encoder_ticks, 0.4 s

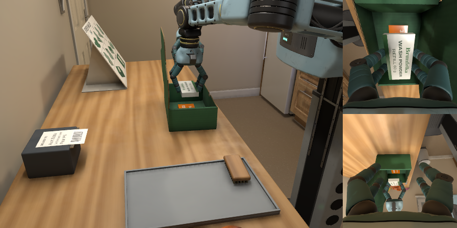R joints 103 84 -103 116 -59 70 30, 413 -247 1019, 4 57 -82, -100 8 0, 78, tips 19 -47 131, 19 47 132, -19 47 132, -19 -47 131. L joints 104 8 -104 85 -77 79 69, 461 -33 989, 4 0 -100, 100 -8 4, 49, tips 19 31 131, 19 -34 131, -19 -34 131, -19 32 131. Torso joints 711. Base. Camera 649 832 1322, -13 -89 -44, -99 16 -2
3221,3004,874,3363,1373,2842,2393,78,19,-47,131,19,47,132,-19,47,132,-19,-47,131,3229,2143,865,3014,1169,2946,2835,49,19,31,131,19,-34,131,-19,-34,131,-19,32,131,711,0,0,2048

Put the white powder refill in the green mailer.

3220,3004,874,3362,1373,2842,2392,78,19,-47,131,19,48,132,-19,47,132,-19,-47,131,3213,2143,852,3017,1154,2927,2839,35,19,24,130,19,-21,129,-19,-21,129,-19,21,129,710,0,0,2048
